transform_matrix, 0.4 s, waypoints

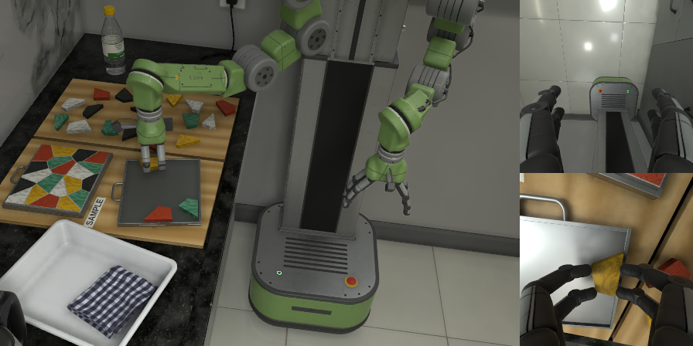R 340 -492 30, 0 0 -100, -95 -32 0, 35, tips 19 -26 130, 18 25 131, -18 21 131, -18 -22 131. L 381 77 26, 0 0 -100, 0 -100 0, 126, tips 18 74 147, 18 -74 147, -18 -74 147, -18 74 147. Base. Camera 1406 -172 978, -75 -3 -66, -10 99 7
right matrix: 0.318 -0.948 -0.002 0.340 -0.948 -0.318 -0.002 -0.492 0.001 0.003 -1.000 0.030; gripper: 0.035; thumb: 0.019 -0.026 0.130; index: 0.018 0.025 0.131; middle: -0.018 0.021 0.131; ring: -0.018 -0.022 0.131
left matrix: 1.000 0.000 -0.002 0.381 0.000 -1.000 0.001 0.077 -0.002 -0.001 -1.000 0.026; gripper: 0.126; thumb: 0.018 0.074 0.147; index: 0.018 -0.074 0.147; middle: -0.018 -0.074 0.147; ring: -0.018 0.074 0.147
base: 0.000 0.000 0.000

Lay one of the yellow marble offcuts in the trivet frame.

right matrix: 0.318 -0.948 -0.002 0.339 -0.948 -0.318 -0.003 -0.492 0.002 0.003 -1.000 0.026; gripper: 0.038; thumb: 0.019 -0.028 0.130; index: 0.018 0.027 0.131; middle: -0.018 0.023 0.131; ring: -0.018 -0.024 0.131
left matrix: 1.000 0.000 -0.001 0.381 0.000 -1.000 0.000 0.077 -0.001 0.000 -1.000 0.026
